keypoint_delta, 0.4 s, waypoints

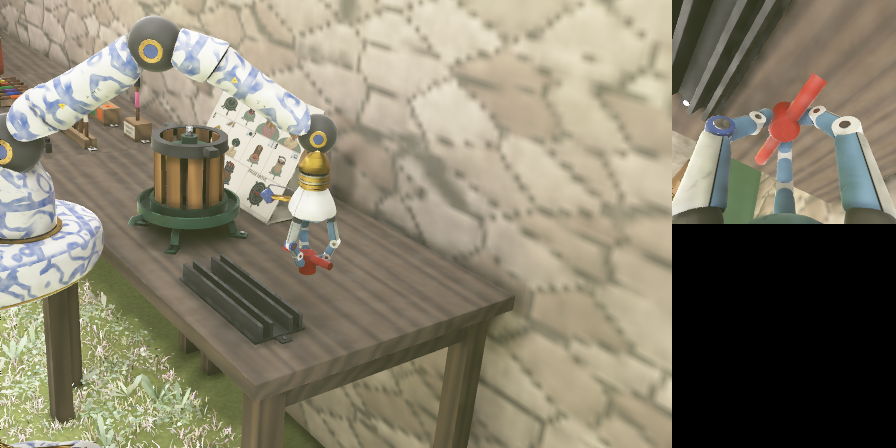R -1 677 1439, 0 100 0, 68 0 73, 26, tips 0 -21 146, 20 12 145, -16 11 146. Base. Camera 764, 3 39 92, 100 -8 0

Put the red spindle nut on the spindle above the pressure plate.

R428399572510500508485501490t500533479i465475471m535476469 B500500500
